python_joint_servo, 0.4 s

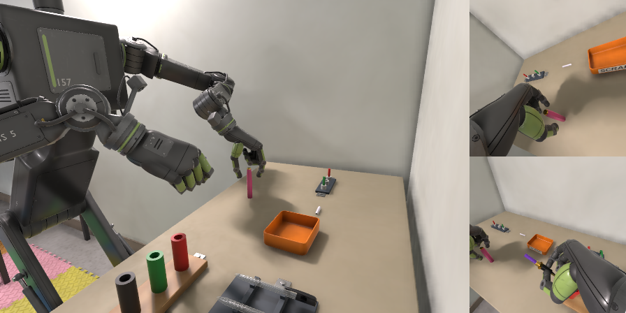R joints 37 38 -46 112 47 -59 57, 479 -54 903, -8 55 -83, 99 14 -1, 0, tips 18 35 106, 19 55 108, 6 45 63, -10 43 56, -22 42 51. L joints 61 45 -84 113 29 -91 101, 470 204 835, 0 -1 -100, -86 -51 1, 24, tips 15 -20 125, 15 -74 126, 6 -43 74, -10 -40 66, -21 -39 60. Torso joints 418. Base. Camera 786 -435 1087, -47 84 -27, 88 48 -4
right.servo_j([0.642, 0.667, -0.807, 1.957, 0.826, -1.029, 0.998])
right.gripper.move(0.000)
right.move_thumb(0.018, 0.035, 0.106)
right.move_index(0.019, 0.055, 0.108)
right.move_middle(0.006, 0.045, 0.063)
right.move_ring(-0.010, 0.043, 0.056)
right.move_little(-0.022, 0.042, 0.051)
left.servo_j([1.057, 0.781, -1.469, 1.979, 0.502, -1.591, 1.765])
left.gripper.move(0.024)
left.move_thumb(0.015, -0.020, 0.125)
left.move_index(0.015, -0.074, 0.126)
left.move_middle(0.006, -0.043, 0.074)
left.move_ring(-0.010, -0.040, 0.066)
left.move_little(-0.021, -0.039, 0.060)
torso.move(0.418)
base.move(0.000, 0.000, 0.000)

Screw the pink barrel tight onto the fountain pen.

right.move_thumb(0.019, 0.045, 0.101)
right.move_index(0.021, 0.046, 0.103)
right.move_ring(-0.011, 0.043, 0.056)
left.servo_j([1.053, 0.778, -1.471, 1.972, 0.496, -1.585, 1.765])
left.gripper.move(0.025)
left.move_thumb(0.015, -0.019, 0.124)
